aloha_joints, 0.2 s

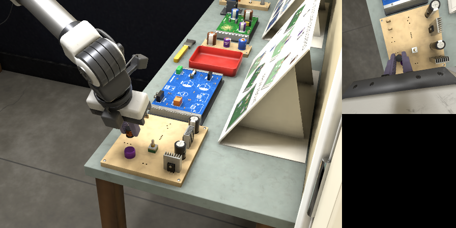R joints -59 108 105 142 113 77 -117, 612 3 65, 35 20 -91, 49 -87 0, 16. Torso joints 628. Base. Camera 217 -598 612, 53 62 -58, 77 -64 1
[-1.037, 1.877, 1.824, 2.484, 1.974, 1.347, -2.047, 0.15, 0.628, 0.000, 0.000, 0.000]

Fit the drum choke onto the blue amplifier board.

[-1.051, 1.884, 1.816, 2.478, 1.970, 1.330, -2.005, 0.00, 0.628, 0.000, 0.000, 0.000]
